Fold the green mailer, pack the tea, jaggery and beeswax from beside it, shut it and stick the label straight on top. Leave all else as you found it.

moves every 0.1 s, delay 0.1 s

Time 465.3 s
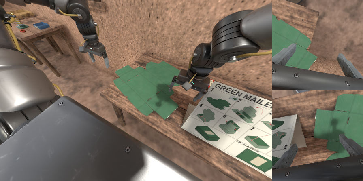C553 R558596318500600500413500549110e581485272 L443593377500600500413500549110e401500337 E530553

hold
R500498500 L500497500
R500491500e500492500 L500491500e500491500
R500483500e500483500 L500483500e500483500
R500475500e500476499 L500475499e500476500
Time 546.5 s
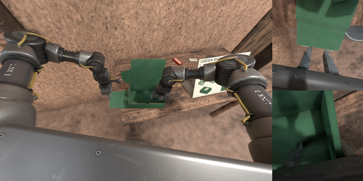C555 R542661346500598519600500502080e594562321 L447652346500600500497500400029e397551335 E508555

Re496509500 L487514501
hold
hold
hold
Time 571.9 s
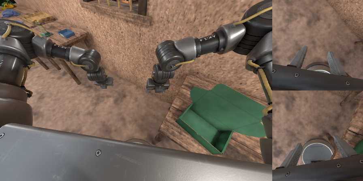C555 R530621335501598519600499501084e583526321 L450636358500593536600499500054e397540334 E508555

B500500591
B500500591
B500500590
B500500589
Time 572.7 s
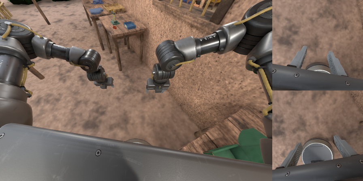C555 R530621335501598519600499502084e580526323 L450636358501593536600499500054e394540331 E508555

L501499500 B500500578
B500500573
R501500499 B500500570
B500500565
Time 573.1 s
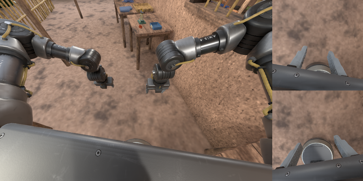C555 R530621335501598519600499502084e581526323 L450636358501593536600499500054e394540331 E508555

B500500560
R501500500 B500500556
B500500551
L501500500 B500500546
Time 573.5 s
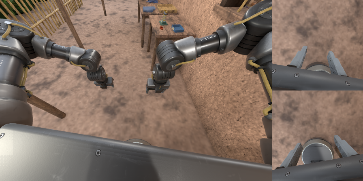C555 R530621335501598519600499502084e582526322 L450636358501593536600499500054e395540332 E508555

R500500500500501500500 B500500540
B500500535
R501500499 B500500530
L501500500 B500500523
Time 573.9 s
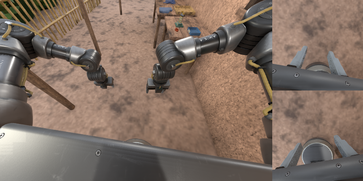C555 R530621335501598519600499501084e582526322 L450636358501593536600499500054e396540333 E508555

B500500517
R502500500 L502500500 B500500511
B500500506
R501500500 B497500502
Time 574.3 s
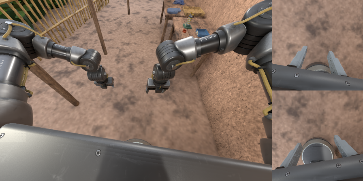C555 R530621335501598519600499501084e584526321 L450636358501593536600499500054e397540334 E508555

B491500500
L500499499 B483500499
B474500499
B466500500
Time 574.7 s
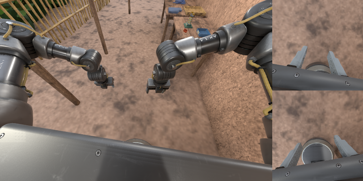C555 R530621335501598518600499501084e583526318 L450637358500594535600499500054e397540332 E508555

B459500500
B453500500
B447500500
B441500500
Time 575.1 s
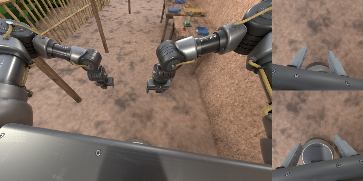C555 R530621335501598519600499501084e583526317 L450636358500593536600499500054e397540331 E508555

B436500500
B432500500
B430500501
B427500501
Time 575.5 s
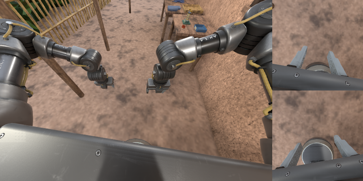C555 R530621335501598519600499501084e583526317 L450636358500593536600499500054e397540331 E508555

B424500500
B425500500
B424500500
B425500500
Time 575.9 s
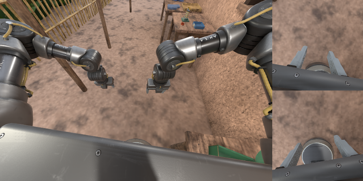C555 R530621335501598519600499501084e583526317 L450636358500593536600499500054e397540331 E508555

B427500500
B430500500
B434500501
B438500500
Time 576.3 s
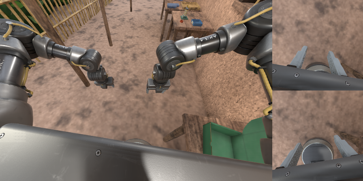C555 R530621335501598519600499501084e584526321 L450636359500593536600499500054e398540335 E508555

B444500500
B449500500
B456500501
B463500500
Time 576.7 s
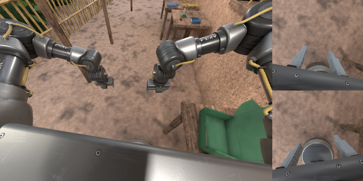C555 R530621335501598519600499501084e583526319 L450636359500593536600499500054e397540332 E508555

B471500500
B478500500
B486500500
hold
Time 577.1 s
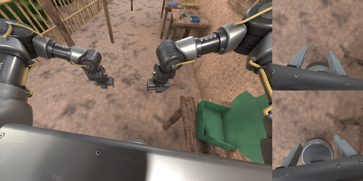C555 R530621335501598519600499501084e583526321 L450636359500593536600499500054e397540334 E508555

B499500494
B501500484
B500500471
R502499499 L502499499500501500500 B500500460
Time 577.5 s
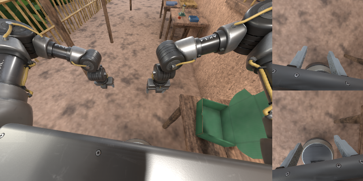C555 R530621335501598519600498501084e584526320 L450636358501593536600499500054e398540334 E508555

B500500450
B500500440
R501501500 L501500501 B500500432
B500500426
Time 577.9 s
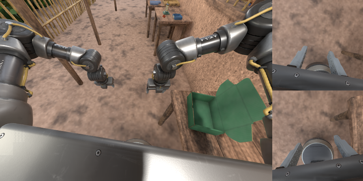C555 R530621335501598519600499501084e584526321 L451636358501593536600499499054e397540334 E508555

B500500422
B500500418
R501499499 B500500417
L501500500 B500500418
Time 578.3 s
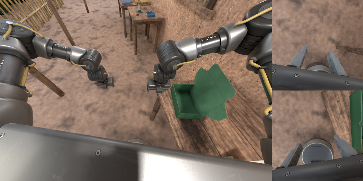C555 R531621335501598519600499501084e587526318 L451636358501593536600499499054e401540337 E508555

B500500420
B500500425
B500500429
L499499499 B500500437
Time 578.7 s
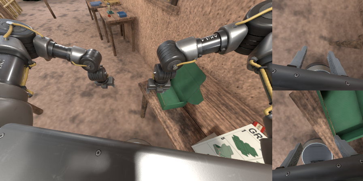C555 R531621335501598519600499501084e586526318 L451636359501593536600499499054e400540337 E508555

R499500500 B500500446
B500500456
B500500467
L498500500 B500500479
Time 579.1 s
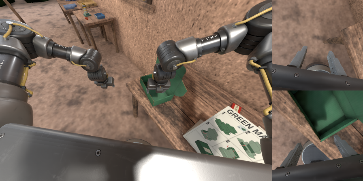C555 R530621335501598519600499501084e585526320 L451636358501593536600499499054e398540335 E508555

B500500490
R498500500 L498500499
hold
hold
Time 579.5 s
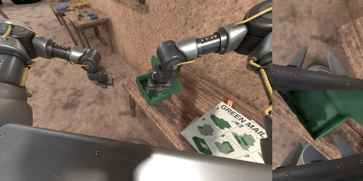C555 R530621335501598519600499501084e583526321 L450636358501593536600499499054e397540334 E508555

hold
hold
R520493482500503500500
R539487465499507500500
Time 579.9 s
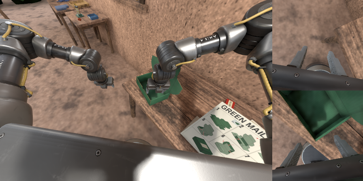C555 R530621335501598519600499501084e585525320 L450636358501593536600499499054e397540334 E508555

R551483454495509499500e539472480
R552484452489509498500e537468476
R553484455482509496500
R553486465481509496500
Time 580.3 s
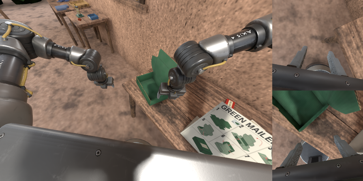C555 R550615317505599509599496489084e601515312 L450636358501593536600499499054e397540334 E508555

R556491487492508498500
R560496508506508501500
R562499522513509502500e558506458
R563499528514509501500
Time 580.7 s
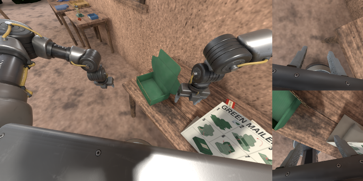C555 R573612314506600504597495478084e625516297 L450636358501593536600499499054e397540334 E508555

R563499530512509499500
R564502529508509498500
R564507524505509498500
R565513517504509499500
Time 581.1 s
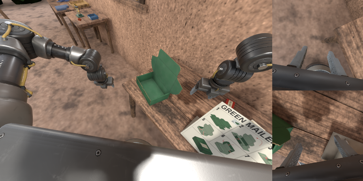C555 R598612325508598516594498466084e641522282 L450636358501593536600499499054e397540334 E508555

R566519510503509499500
R565523505502509499500
R565526503501508499500
R564527503501508499500
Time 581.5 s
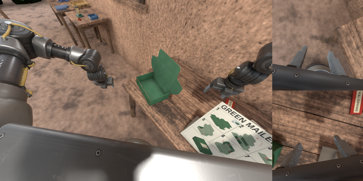C555 R624620329511598518589499454084e650532270 L450636358501593536600499499054e397540334 E508555

R564527504502509499500
R564526504502509499500e510524483
R564526503502509500500
R565527503501509500500
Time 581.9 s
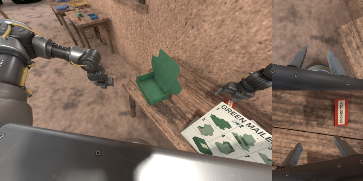C555 R649630330513597518583499444084e655541263 L450636358501593536600499499054e397540334 E508555

R565527504502509499500
R560524504502508499500
R539515502
R515506502
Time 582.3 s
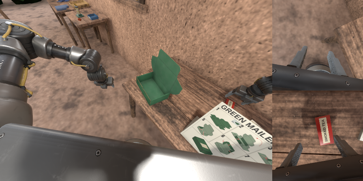C555 R674641331515597518576500435084e654547264 L450636358501593536600499499054e397540334 E508555

R501500502
hold
hold
hold
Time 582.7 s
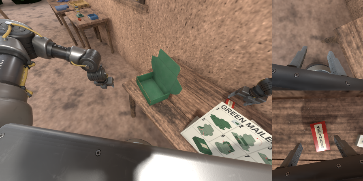C555 R676641331516597518576500435084e655547264 L450636358501593536600499499054e397540334 E508555

R502517499500501500500
R503532497500502500494
R504538496
R503532498500501500486
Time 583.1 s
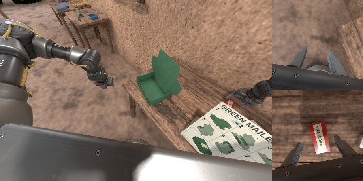C555 R676649331516597518575500434081e654552266 L450636358501593536600499499054e397540334 E508555

R502527499
R500522499
R499512500
hold
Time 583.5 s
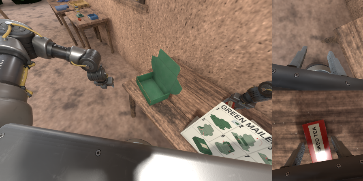C555 R677660330516597518574500433070e652557269 L450636358501593536600499499054e397540334 E508555

R500500500
hold
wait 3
R500499499
hold
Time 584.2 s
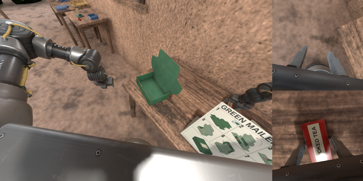C555 R677660330516597518574500433070e652557269 L450636358501593536600499499054e397540334 E508555

hold
hold
R500499500500500499497
hold
hold
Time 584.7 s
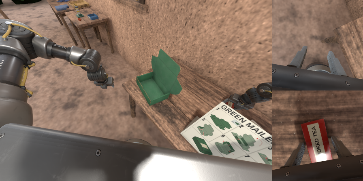C555 R677660330517597518574499433070e652557268 L450636358501593536600499499054e397540334 E508555

hold
R500500500500500500497
hold
R500500500500500500497
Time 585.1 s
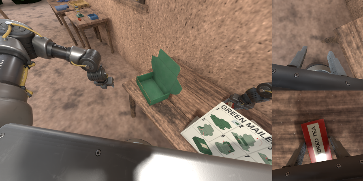C555 R677660330517597518574499433064e652557268 L450636358501593536600499499054e397540334 E508555

hold
R500500500500500500497
hold
R500500500500500500497
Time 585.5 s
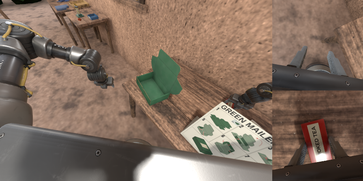C555 R677660330517597518574499433058e652557268 L450636358501593536600499499054e397540334 E508555

hold
R500500500500500500497
hold
R496487500500501501500
R490466500500504501500e505479490
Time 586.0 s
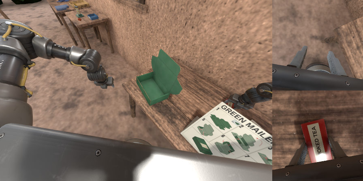C555 R677660330517597518574499433056e652557268 L450636358501593536600499499054e397540334 E508555

R475452500499509501500e505472491
R456454500498516502500e501474498
R442462500497520503500
R438466501497520504500
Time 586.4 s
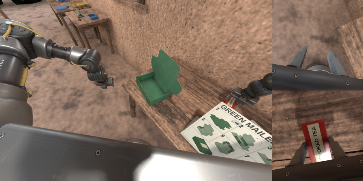C555 R662642330517598513560500420055e654547267 L450636358501593536600499499054e397540334 E508555

R437467500497518503500
R438467499498516502500e489483521
R437467498498513502500e485474525
R437466499498511502500e480464528
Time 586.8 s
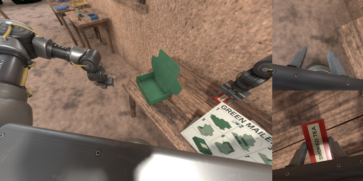C555 R637629330516598507541500409055e649540274 L450636358501593536600499499054e397540334 E508555

R437467499498509501500e475459530
R437468498499507500500e471460530
R437472494499504500500e468460529
R436476490e466465528
